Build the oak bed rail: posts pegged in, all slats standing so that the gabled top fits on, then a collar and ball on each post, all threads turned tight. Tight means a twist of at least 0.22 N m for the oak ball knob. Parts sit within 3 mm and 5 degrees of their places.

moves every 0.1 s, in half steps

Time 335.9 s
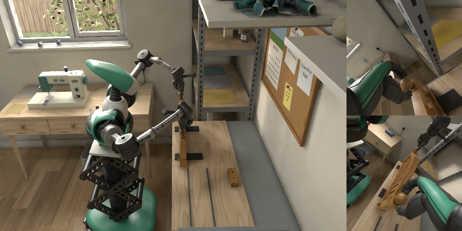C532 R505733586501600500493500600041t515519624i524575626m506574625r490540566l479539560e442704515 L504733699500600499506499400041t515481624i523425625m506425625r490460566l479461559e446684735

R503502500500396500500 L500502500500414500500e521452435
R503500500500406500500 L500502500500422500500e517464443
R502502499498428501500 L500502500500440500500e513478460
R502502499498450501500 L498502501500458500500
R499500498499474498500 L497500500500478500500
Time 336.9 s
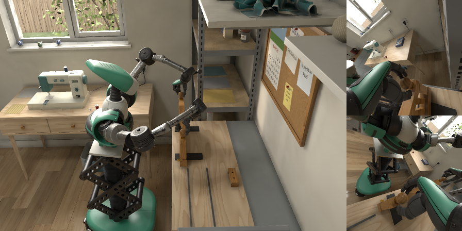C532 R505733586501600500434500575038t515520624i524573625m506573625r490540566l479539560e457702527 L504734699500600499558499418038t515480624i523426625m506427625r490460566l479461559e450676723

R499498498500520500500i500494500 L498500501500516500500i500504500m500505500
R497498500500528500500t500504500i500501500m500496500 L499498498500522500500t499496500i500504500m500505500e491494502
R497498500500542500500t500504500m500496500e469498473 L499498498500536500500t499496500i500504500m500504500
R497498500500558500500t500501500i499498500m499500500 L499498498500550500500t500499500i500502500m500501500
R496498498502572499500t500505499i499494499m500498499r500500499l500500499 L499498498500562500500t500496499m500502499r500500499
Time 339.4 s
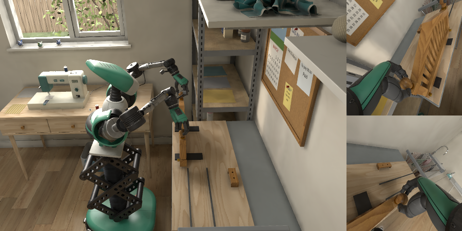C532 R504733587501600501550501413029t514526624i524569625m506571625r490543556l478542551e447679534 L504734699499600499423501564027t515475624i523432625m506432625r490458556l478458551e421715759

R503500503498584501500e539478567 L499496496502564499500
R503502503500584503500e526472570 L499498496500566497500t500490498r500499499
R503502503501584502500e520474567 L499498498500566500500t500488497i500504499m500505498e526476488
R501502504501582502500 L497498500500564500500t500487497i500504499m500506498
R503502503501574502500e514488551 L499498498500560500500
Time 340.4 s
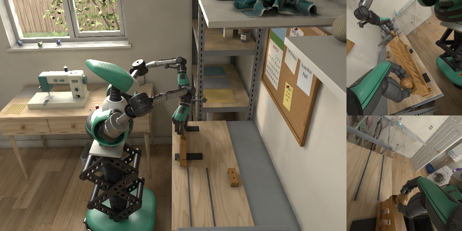C532 R505733587501600500453501412029t515526624i524569625m506570625r490543556l478542551e456673555 L504734699500600499493501600027t515475624i524433625m506433625r490457556l478458551e432708754

R500504503501500502500e500498506
Re498496507
Li500503499
hold
R500504503501498502500t502508498i499494499m500494498 Lt500494499m500503499
R497500503501486502500t501503500i500498500m500498500 L500498500500490500500t500498500i500501500m500501500
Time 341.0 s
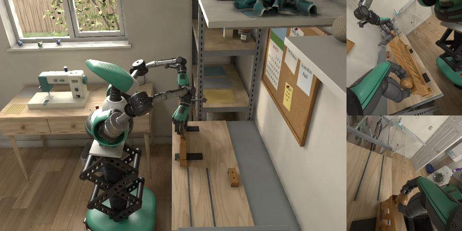C532 R505733587501600499453500411029t515526624i524569625m506570625r490543556l478542551e456673556 L503734699500600499493501600027t515475624i524432625m506433625r490457556l478458551e432709754

R494498502504470502500t500499500i500501500m500501500 L500496500500474500500t500501500i500499500m500499500
R493498501504446502500t499499500i500501500m500502500 L500494500502454499500t500501500i499498500m500499500
R494498500501422502500t499498500i500502500m500502500 L500494497502436499500t501501500i499497500m500498500
R494498500500406500500t499498500i500502500m500503500e466496450 L500496497500424500500t501502500m500498500
R496498498500396500500t500497500i500503500m500503500 L499496498500418500500t501504500i500495501m500494500r500501501l500501501
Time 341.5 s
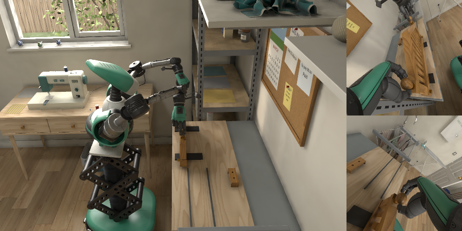C532 R504733587500600501508501400034t515523624i524573626m506573625r490543556l478542551e450672548 L504734699500600499449500586033t515478624i523429625m507430626r490457556l478458551e425712758

R497498497501390502500i500503500 L499498498500416500500t500505500r500503503
R499498496501390502500t500498500i500501500r500499501l500500501e465552401 L502498499500418500500t500503500i501497500r500502506l501502505
R499500496502392499500t500498500r500498504l500498503e470580394 L503498500500420500500t500501500r500501504l501501503
R500500494502392499500r500499503l501497504 L503500500500418500500t500499500r500500503l500501503
R500500494500392500500i499500500r500499506l500499504 L502500499500416500500r500499504l500501504e510472494
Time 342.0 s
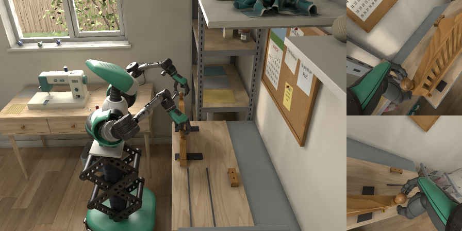C532 R503733587500600501589501454040t515520624i524575626m506575625r490541559l478540554e440686523 L504733699500600499404500527042t515482624i524425625m507425626r490460561l478460555e421714759

R502498496500392500500t500499500l500500502 L500498500500416500500
R502500496503396500500l500500502 L500498503500414500500r500499503l501500503
R502500496503400500500r500500502 L500502500498410501500r500500502
R503500497500404500500r500500502l500500502e478540477 L500500500501408502500
R503500500500408500500r500500502 L500500500501408502500r500501501
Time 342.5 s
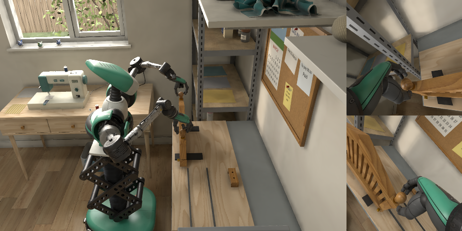C532 R504732586501600500589499545041t515519624i523575626m506575625r490541564l478540557e431703510 L504733699501600499414500449041t515481624i524425625m507425626r490459566l479461559e431702753

R503500503501408502500l501500502 L498500501501410502500e561442451
R503500503501408502500r500499501 L498500501500410503500
R503500503501404502500 L502498499500408503500e553446442
R503502503501398502500l500499501e552490527 L503500497500408503500e545440435
R504502502500394500500 L503500497501408502500e532436430
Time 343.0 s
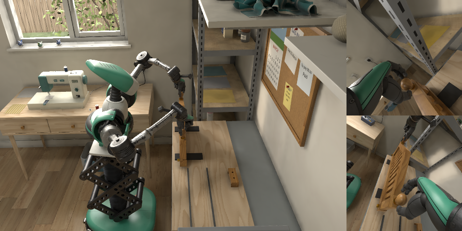C532 R504733586500600500523500597041t515519624i523575626m506575625r490540566l479539559e438704513 L504733699500600499481499402041t515481624i524425625m507425626r490460566l479461559e444687739

R504502502500392500500 L502502499500410500500e524440430
R503502500500398500500 L500502500500414500500e519452436
R503502500500406500500 L500500500500422500500e517464446
R502502499500426500500 L499502498500440500500e514478461
R499502498498450501500 L497502500500460500500
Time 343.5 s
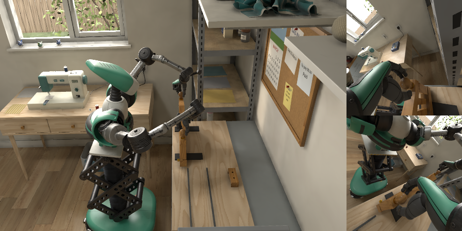C532 R505733586501600501440500580041t515519624i523575626m506575625r490540566l478539560e455702525 L505734699500600499551499414041t515481624i524425625m507425626r490460566l479461559e450676724

R499500498498474501500 L498502501500480500500
hold
hold
L499500498500500500500
hold
hold
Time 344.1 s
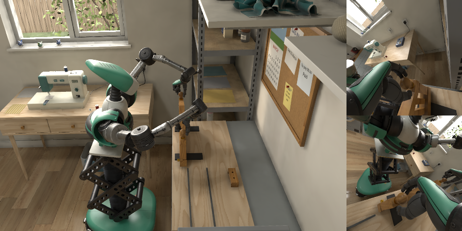C532 R505733586500600500431500573041t515519624i523575626m506575625r490540566l478539560e458702528 L504734699500600500559500419041t515481624i524425625m507425626r490460566l479461559e450676723

R500500500499506498500t500502500i500496500m500497500 L498500501498504501500t500497500i500503500m500504499
R499500498499514498500t500505500i500494500m500495500 L498498501500510500500t500495500i500505500m500506499e494496500
R499498498500520500500i500494500m500495500 L500498500500516500500t500495500i500505500m500506500e492494499
R499498498500526500500t500504500i500500499m500495500 L499498498500522500500t500496500i500505500m500505500
R497498500502542499500t500503500m500499500 L499498498500536500500t500496500i500504500m500504500
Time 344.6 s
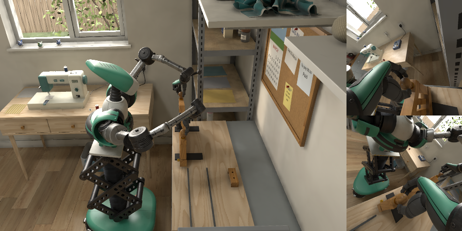C532 R505733586500600500442501582032t515523624i524571626m506570626r490540566l478539560e455702525 L504734699500600499550499413030t515476625i524431625m507431626r490460566l479461559e449675723

R497498500502558499500t500502499i500496499m500498499e458502463 L499498498500550500500t500496499i500501500m500501499r500500499
R494498500502572499500t501506498i500493499m500496498r500501498l501501498 L499498498500562500500t500491498i499503499m500503499r500500497l500500498
R494498500500580500500t501511498i499491499m500493498r500500497 L499498498499568498500t500488497i499505498m500504498e474514541
R494498500500584500500t502512498r500500497l501500497 L499498498499572498500t500489497m500505498r500500497l501500497e473528552
R496498501502586499500r500500497l501500497 L499498498500572500500t500488497i499507499m500507498r500500497e474538556
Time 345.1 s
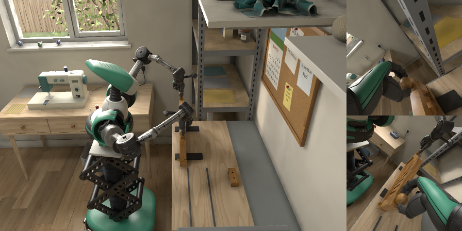C532 R504733586500600500504500600029t514525624i524569625m506569625r490540563l479540558e442704515 L504734699500600499495499400027t516474624i524432625m506432625r490460563l479461557e443678732

R497500500502584499500r500500497 L499498498502572499500t499489497r500500497l501499498
R497500500502580499500r500500497l500500498 L499498498499572498500r500500497l500500498e471552559
R496498498502576499500r500500497l500500498 L497496500499572498500r500500497l500500498
R497498500500574500500 L498498501500572500500e467566554
R499500498501572502500t503511498r500501497l500501498e486490499 L499498498500572500500r500499498l500499498
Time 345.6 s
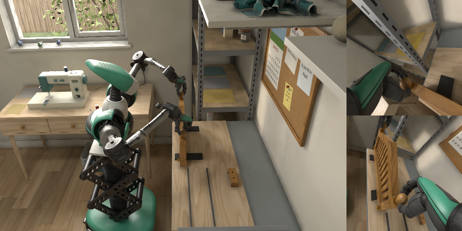C532 R504733586501600501570499572029t514525624i524569625m506570625r490540559l479540554e431705509 L504734699500600499434499425026t516474624i523432625m506432625r490460559l479460554e435692747

R499500498500572500500 L500498500500572500500e461566544
R498500501500572500500 L500496500499572498500
R497500503500574500500r499501499l500501498 L498498501499572498500r500499498l500499499
R498500504500578500500e521454524 L498498501500570500500
R498500504500580500500 L500498500500568500500
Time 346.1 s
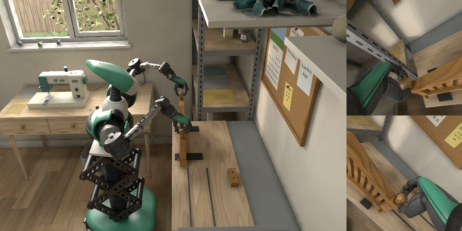C532 R504733586500600501599499512029t515525624i524569625m506570625r490541557l478541551e432698512 L504734699500600499402500481026t516474624i523433625m506432625r490459557l478459552e425708757

R498502504500582500500r500502499 L500496500500568500500r499498499l500499499
R500502503500584500500e541440554 L500496500500566500500
R501502504498586501500 L500496500499564498500
R500502506500586503500 L499498498499564498500
R500502506500586503500e545450574 L499498498500564500500
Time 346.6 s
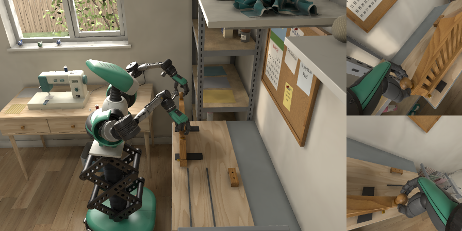C532 R504733587501600501580500440029t515525624i524569625m506570625r490543556l478541551e443684526 L504734699500600499408501540026t515474624i523433625m506432625r490457556l478458551e420715759

R501502504498586501500 L499496498500562500500
R501502504498586501500 L499496498500562500500
R501502504501586502500e539482567 L499498498500564500500
R503502503501586502500e529478568 L500498497500566500500
R503502503500584503500t504509497i499492498e520476567 L497498497499566498500
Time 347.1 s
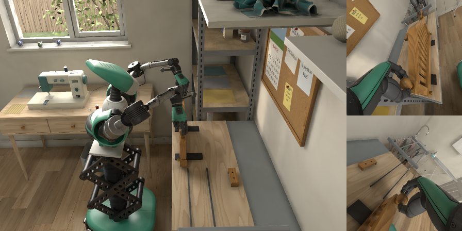C532 R505733587501600501513501401029t514526624i524570625m506570626r490543556l478541551e453676544 L504734699500600499446501584026t515475624i523434625m506433625r490457556l478458551e424713758

R501502504500580503500e518484558 L499498498499564498500
R501504504500574500500e511484553 L497498500500560500500
R501504502500558500500 L497500500501548502500
R501504502503540500500 L497500500501534502500
R500504503504522502500 L497500500502518499500
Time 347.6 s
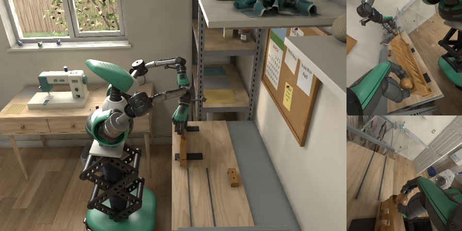C532 R505734587501600500456500410029t516525623i524569625m506569625r490543556l478541551e456673555 L504734699500600498491502600026t515475624i523434625m506433625r490457556l478458551e432709755

hold
R500504503501500502500
hold
R500504503501496502500t501508499i499495499m500496499 L500498500501498502500t500490498i500503499m500503499
R497500503501486502500t500503500i500498500m500499500 L500496500501488502500t500497500i500501500m500501500
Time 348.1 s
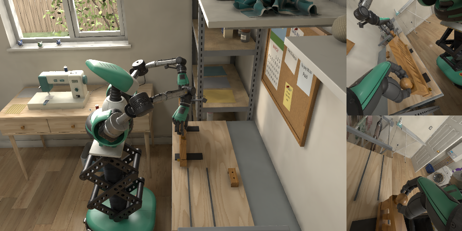C532 R505734587501600500454500411029t516525623i524569625m506569625r490543556l478541551e456673555 L504734699500600499493501600026t515475624i523433625m506433625r490457556l478458551e432709755

R494498502503470503500t500499500i500501500m500501500e485490492 L500494500500476500500t500501500i500499500m500499500
R491498502504446502500i500501500m500502500 L499494498500456500500t500501500
R493498501503424500500t499498500i500502500m500502500 L499494498500436500500t501502500i500498500m500499500
R494496500501406502500t499498500i500502500m500502500 L499496498500424500500t501502500i500498500m500498500
R496498498500396500500t500497500i500502500m500502500e460504434 L500496497500418500500t501505500i500493500m500494500r500501501l500501501
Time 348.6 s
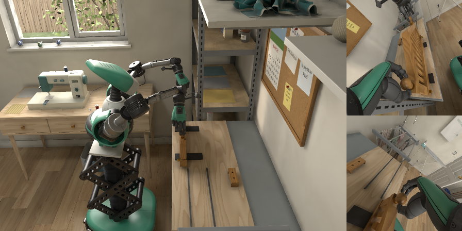C532 R504733587500600501508501400034t516523624i524572626m506572625r490543556l478541551e450672547 L504734699500600499449500586033t515478624i524431626m506430626r490457556l478458551e425713758

R497498497500390500500t500499500m500502500e460526416 L502496499500416500500r500501502l501503503
R497498497501390502500 L502498499500418500500t500502500i500496500r500502506l501503504
R499500496501390502500e470578394 L503500500500418500500r500501504l501501505
R500500494502392499500 L503498500500418500500l500500504
R502500493502392499500 L500500500500418500500r500502503l500500502
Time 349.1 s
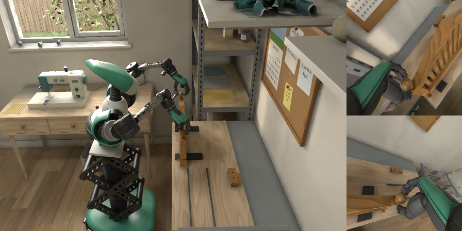C532 R503733587500600501589501454037t516522624i524574626m506574626r490543556l478541551e440686523 L504733699500600499404500527041t515481624i524425626m507425626r490459561l478460556e421714759

R502500496500392500500t500499500m500501500r500499502l500499501 L498500501500416500500r500502503l500500502e524464488
R502500496500396500500t499499500i500501500l501498502 L501500502500412500500r500501503
R503500497503400500500t499498501r500498506l501498505 L501500502500410500500r500500502l501500502
R503500497503404500500e478542477 L499502498500410503500
R502500499501408502500r500499504 L500500500500408503500r500499501
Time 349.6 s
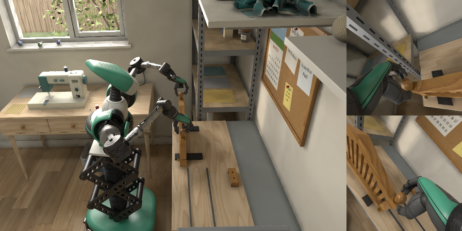C532 R504733586501600500589499545040t516520624i524575626m506575626r490541561l479539555e431703510 L504733699501600498414500449041t515481624i524425626m507425626r490461565l479461559e430702753

R501500502501408502500r500499504l500500502 L498498501501408502500r500499501e561440451
R503502503501408502500t500499500 L500500503501408502500
R503502503501404502500r500500502l500500502e538496517 L502500499500408503500e553446442
R504500505500398500500r500500501 L503500497500410503500e545440435
R503500503500394500500r500500501l500500502 L502500499501410502500e534436432
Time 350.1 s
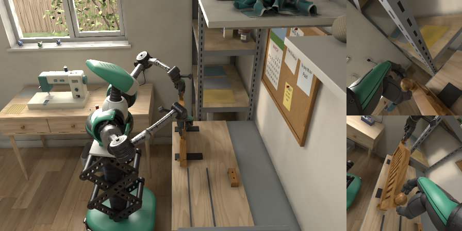C532 R504733586500600500523500597041t515519625i524575626m506575626r490540565l478539558e438704513 L504733699500600499480499402041t515481624i524425626m507425626r490460566l479461559e444687739

R501502502500392500500 L500502497500410500500e524440430
R503502500500398500500 L500502497500414500500e519450433
R503502500501406502500 L500502500498422501500e519466445
R502500499500426500500 L500500500498438501500e513478463
R502502499498450501500 L498502501500458500500
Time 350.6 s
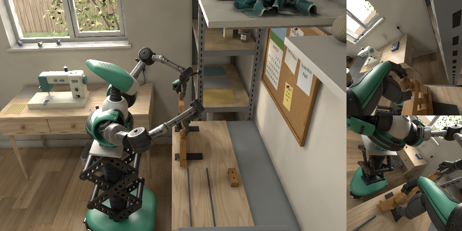C532 R505733586501600501440500580041t515519625i524575626m506575626r490540566l478539559e455702525 L505734699500600499551499414041t515481624i524425626m507425626r490460566l479461559e450676724

R499500498497474500500 L497502500500480500500
L497502500500494500500
hold
hold
R500500500500506500500t500504500i500497500m500497500 L500498500500504500500t500497500i500504500m500503500
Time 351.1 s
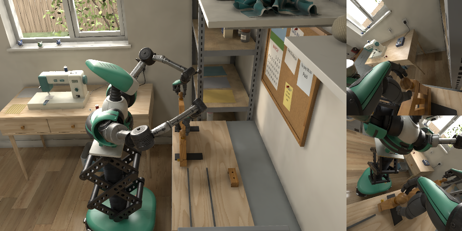C532 R505733586501600500431501573041t515519625i524575626m506575626r490540566l478539559e457702528 L504734699500600499559499419041t515481624i524425626m507425626r490460566l479461559e450676723

R500500500500512500500t500506500i500494500m500494500 L501498502500510500500t500495500i500506500m500506500
R499498498500520500500 L500498500500516500500i500506500
R499498498500528500500t499505500i500499500m500497500 L499500498500522500500t500496500i500505500m500506500e490494503
R499498498502542499500t500503499i499498499m500498499 L499500498500536500500t500496500
R497500500502558499500t501507498i499496499m500496498r500501498l501500499 L499498498500550500500t500496500
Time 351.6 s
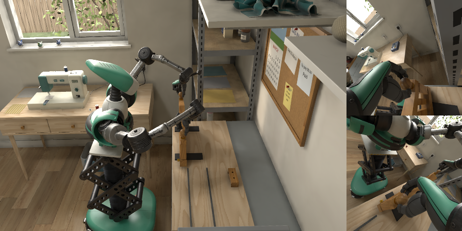C532 R505733586501600500449500586032t514524625i524571626m506571626r490540566l478539559e453702523 L504734699500600499543499410029t515476624i524432626m506432626r490460566l479461559e448675724

R494498500500572500500t502511497i499493498m500493497r500500497l501501497e444504456 L499498498500562500500t500496499i500503499m500502499
R494498500500582500500t502512497 L497498500500568500500t500492498i499506498m500504498r500500498l500500498
R496498501502584499500i499493499r500500497l501500497 L497498500499572498500t500488497i499508498m500506497r500500497e472526550
R496496501502584499500i499494499r500500497l500500498 L497498497499572498500l501500497e477540559
R496496501502582499500l500500498 L499498498499572498500t500488497i499508498m500506498r500500497
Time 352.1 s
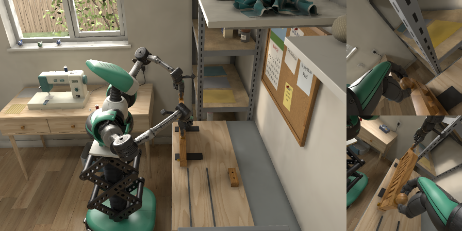C532 R504733586500600500520500598029t514525624i524569625m507570625r490540562l479540555e438704513 L504734699500600499482499402026t516475624i524433625m506433625r490460563l479461557e442681736

R496498501502580499500t503512498r500500497l500500498 L499498498500572500500r500500497l501499498e473550555
R496498498502578499500 L499496498502572499500l500500498
R496496498500574500500r500501497l500501498 L499496498499572498500r500500497l500500498e466566555
R497498500500572500500 L497496500499572498500
R498498501500572500500e491480502 L498498501500572500500r500499497l500499498
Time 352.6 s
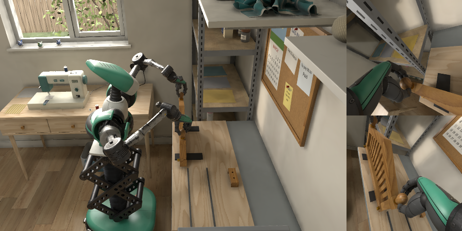C532 R504733586501600501578499562029t515525624i524569625m507570625r490541558l479541552e430705509 L504734699500600499425499434026t516475624i524433625m507433625r490460559l479460554e433696750

R498498501500574500500r499501499l500501499 L498498501500572500500e462566538
R498498501500574500500 L498496501499572498500
R500498503500576500500 L498498501499570498500t499488497r500499499l500499498
R498498504500580500500r500501499 L500498500500570500500
R498500504500584500500 L500498500500568500500
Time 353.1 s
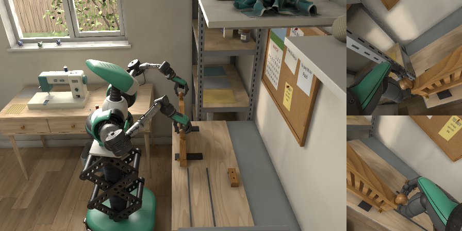C532 R503734586500600501600500498029t515525624i524569625m507570625r490542557l478542551e434696514 L504734699500600499400500493026t515475624i524433625m507433625r490459557l478459551e424710757

R498500504500584500500e541436557 L500496500499566498500r499499499
R500500506498586501500 L498496501499564498500
R500500506498586501500 L497496500500564500500
R501500504500586500500e545452574 L499496498500562500500
R501500504501586502500 L500498497499562498500
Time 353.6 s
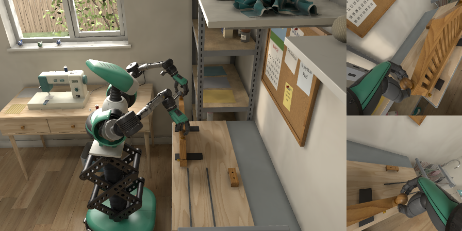C532 R504734587501600501569500428029t514526624i524570625m507570625r490542556l478542551e445681530 L504734699499600499414500550026t514475624i524434625m507433625r490458556l478458551e420715759

R501500504500586503500t504511497m499493498r500501499e541468573 L497498497499564498500
R501500504500586503500 L497496497502564499500
R503500503498586501500e530480566 L499496498502564499500t502487497r500499500
R503500503500586500500e520478567 L500498497500566500500
R503500503501582502500 L497498497500564500500e535474486
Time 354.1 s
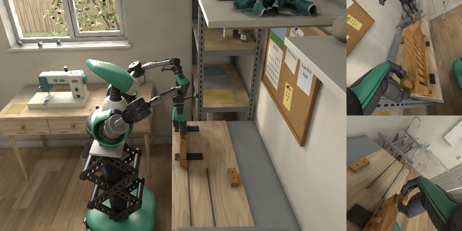C532 R505734587501600500498500400029t515526624i524570625m506570625r490543556l478542551e454675548 L504734699500600499456501590026t515475624i524434625m507434625r490457556l478458551e426712757

R501502502501574502500e516490547 L497498500500560500500
R500502500501556502500e505486540 L497498500500548500500
R498502501501540502500 L496500501500534500500
R498502501501520502500 L496500501500518500500
R500502500501506502500
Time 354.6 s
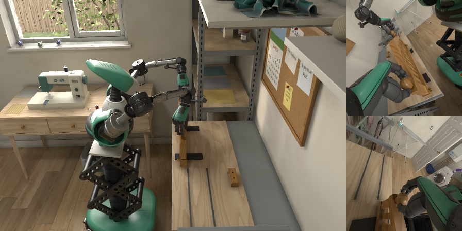C532 R505734588500600500454501411029t516526624i524570625m506570625r490543556l478542551e456673556 L504734699500600498493502600026t515475624i524434625m507434625r490457556l478458551e432708755

hold
hold
R496498501500486500500t501505499i500496499m500497499 L500496500501488502500t500493499i500503500m500502500
R493496501500468500500t500501500i500501500m500500501 L500494500501474502500t500501500i500501500m500501500
R492494499500444500500t499499500m500501500 L499494498500454500500i500499500m500499500
